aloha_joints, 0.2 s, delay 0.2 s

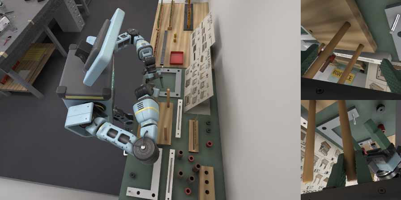R joints 115 39 -93 135 -107 54 -139, 365 -9 239, 29 57 -77, -89 45 0, 17. L joints 82 53 -80 129 -102 47 -157, 378 68 138, 14 -69 -71, 79 51 -34, 110. Torso joints 485. Base. Camera 372 -605 1084, -4 52 -85, 99 -7 -9
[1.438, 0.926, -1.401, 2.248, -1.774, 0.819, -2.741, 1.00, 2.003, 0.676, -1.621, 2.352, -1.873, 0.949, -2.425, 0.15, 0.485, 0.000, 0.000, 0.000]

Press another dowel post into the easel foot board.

[1.438, 0.926, -1.401, 2.248, -1.774, 0.819, -2.741, 1.00, 1.980, 0.676, -1.635, 2.355, -1.911, 0.944, -2.416, 0.00, 0.485, 0.000, 0.000, 0.000]
